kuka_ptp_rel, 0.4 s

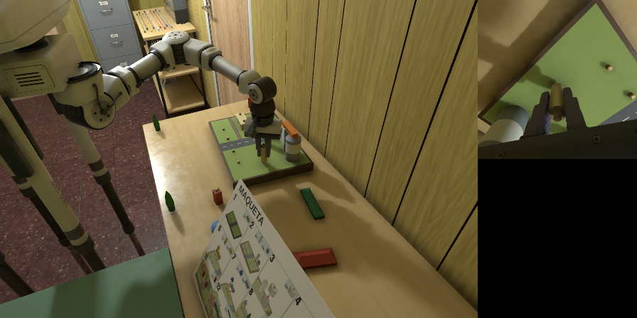R joints -50 99 98 108 84 80 57, 720 -25 77, 0 0 -100, -92 40 0, 19. Torso joints 608. Base. Camera 557 -801 686, 8 78 -62, 98 -16 -8

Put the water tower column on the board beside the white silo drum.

PTP_REL {A1 0.13, A2 -0.61, A3 0.91, A4 -0.01, A5 0.85, A6 -0.67, A7 -0.14}
GRIP(0.3)
